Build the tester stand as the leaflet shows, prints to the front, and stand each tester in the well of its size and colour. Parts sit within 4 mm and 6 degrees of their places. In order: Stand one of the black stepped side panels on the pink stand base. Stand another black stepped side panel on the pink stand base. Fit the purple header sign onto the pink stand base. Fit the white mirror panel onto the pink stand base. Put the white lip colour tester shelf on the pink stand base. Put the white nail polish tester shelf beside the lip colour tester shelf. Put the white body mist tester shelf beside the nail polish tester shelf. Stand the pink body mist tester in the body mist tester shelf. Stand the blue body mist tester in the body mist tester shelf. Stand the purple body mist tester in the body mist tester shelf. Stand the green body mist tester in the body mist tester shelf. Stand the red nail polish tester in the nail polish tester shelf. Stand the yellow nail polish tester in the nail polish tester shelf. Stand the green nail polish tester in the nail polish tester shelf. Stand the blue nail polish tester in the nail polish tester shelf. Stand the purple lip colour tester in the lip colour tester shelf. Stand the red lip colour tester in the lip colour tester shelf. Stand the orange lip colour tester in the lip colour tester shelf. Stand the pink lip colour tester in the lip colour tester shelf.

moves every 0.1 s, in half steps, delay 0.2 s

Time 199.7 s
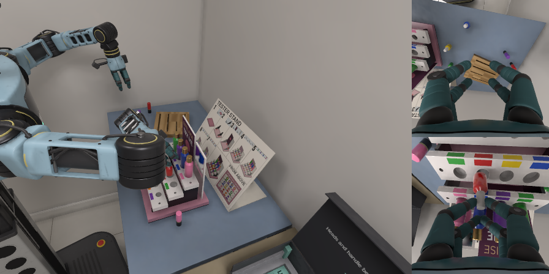C537 R477648404557581514462511592009t518488631i519513631m481505630r481494630e473578329 L414614485513599507449500586030t518523631i519477631m481477631r481523631e336581500

R503508497505498503500
R503512497
R500512500
R497508505
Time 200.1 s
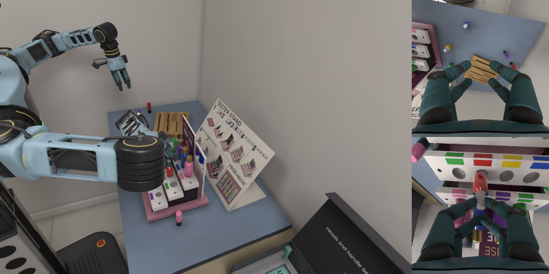C537 R478649404556581516461509592009t518488631i519513631m481505630r481494630e473579327 L414614485513599507449500586030t518523631i519477631m481477631r481523631e336581500

R494506508502500499500
R495504505504500501500
R496506501507500502500
R501506496509500502500
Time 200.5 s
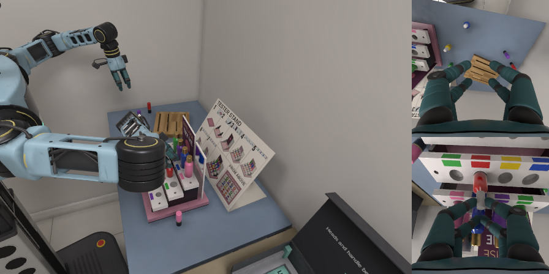C537 R478650405556581517461508592009t518488631i519513631m481505630r481494630e473579328 L414614485513599507449500586030t518523631i519477631m481477631r481523631e336581500

R502508491509500504500
R501510489509500504500
R501510489509500504500
R501510489509500504500
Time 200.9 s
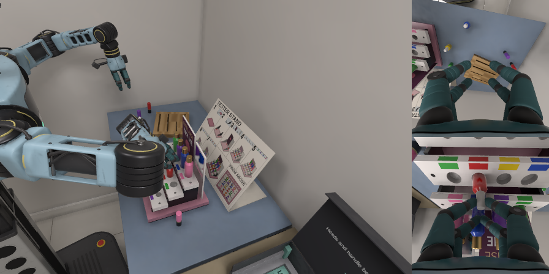C537 R478652404555581520461503592008t518488631i519514631m481505630r481494630e473581326 L414614485513599507449500586030t518523631i519477631m481477631r481523631e336581500

R502508491507500504500
R500506494
hold
hold
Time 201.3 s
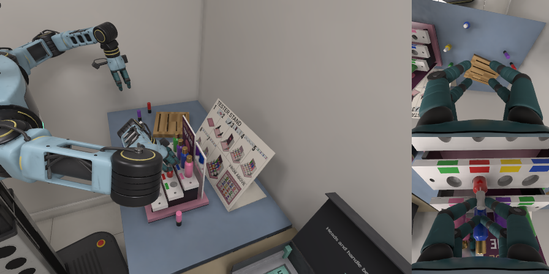C537 R479654403553582524461498592008t518488631i519514631m481505630r481494630e472582321 L414614485513599507449500586030t518523631i519477631m481477631r481523631e336581500

hold
Rt500509496i500486494m500488494r500513494
Rt500504499i500495498m500495498r500505498
Rt500499500i500501500m500501500r500499500
Rt500497500i500503500m500503500r500497500
Rt500495500i500504500m500505500r500495500
Rt500490500i500509500m500512500r500488500
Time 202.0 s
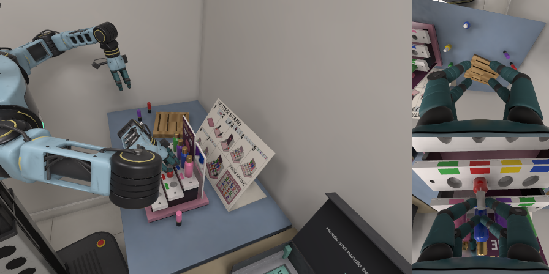C537 R478654403552582524461497592011t518487631i519515631m481507631r481493631e472582321 L414614485513599508449500586030t518523631i519477631m481477631r481523631e336581500

Rt500492500i500506500m500512500
Rt500496500i500502500r500491500
R498496499m500505500r500495500
R493478496e499488496
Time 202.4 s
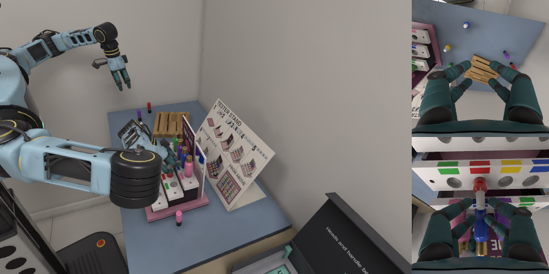C537 R479654403552582524461498592027t518478631i519522631m481518631r481482631e472582321 L414614485513599507449500586030t518523631i519477631m481477631r481523631e336581500

R486458493e498476492
R476446502
R464444520497500503500
R450462555494500508500
